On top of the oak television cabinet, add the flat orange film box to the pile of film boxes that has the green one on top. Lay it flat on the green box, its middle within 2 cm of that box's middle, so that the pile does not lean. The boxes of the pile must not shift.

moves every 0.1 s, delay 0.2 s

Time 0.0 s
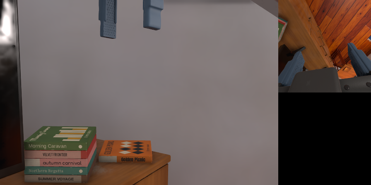C508 R497495376500599485569489429094e519448393

hold
R501502503499498500500
R502505508498496501500
R503510516497491503500
R505515524496486504497
R507520533494482505500
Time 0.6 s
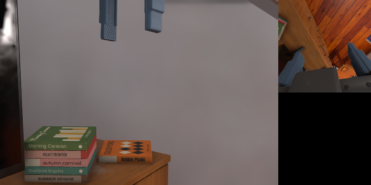C508 R497496379499598483572489432094e519449395

R508524540492479507500
R509527543492477509500
R509528544492477510497
R509527545492478510500
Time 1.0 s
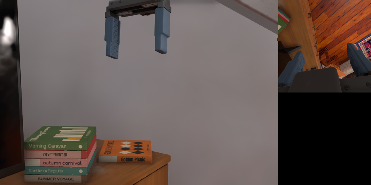C508 R500505393497596473589490455091e523458411

R509526544493479511500
R508526543494480512500
R508527544494480513497
R508526543494481514500
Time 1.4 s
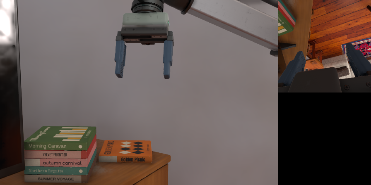C508 R503516412493592460599502486088e530471435

R509527544494482515500
R509527544495482516500
R508526544496483516496
R508527545496484517500
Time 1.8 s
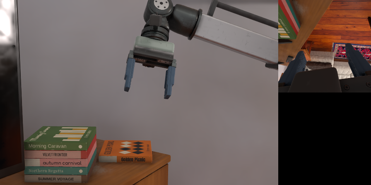C508 R506527430487585449597522512085e537485457

R508525544496486517500
R508526545497486518500
R508526545498487519497
R508527545499488519500
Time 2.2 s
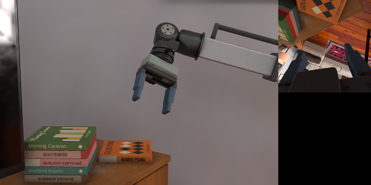C508 R509538449479577440583546530081e544499478

R508526545499489519500
R507526544500490520500
R507526543501491520500
R506524539502492519500
